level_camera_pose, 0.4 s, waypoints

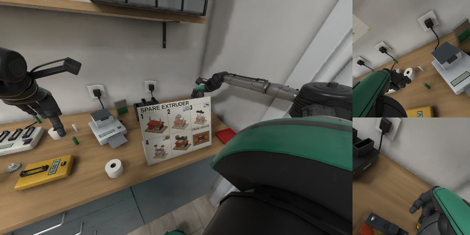R 141 362 629, -11 99 -4, -40 -1 92, 28, tips 15 17 125, 15 78 125, 6 43 74, -10 40 66, -22 39 60. L -342 251 275, 0 100 0, 69 0 -73, 96, tips 15 12 123, 21 -106 124, 4 -106 125, -13 -107 122, -28 -104 102. Base. Head -44 33. Camera 476, 4 61 79, 100 -7 0
R535590407489599496460499592028t500500500i500500500m500500500r500500500l500500500 L415563319500600500569500427096t500500500i500500500m500500500r500500500l500500500 B500500500 E500500

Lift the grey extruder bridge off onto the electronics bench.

R533594403487599496460499592018t501508500i500491500
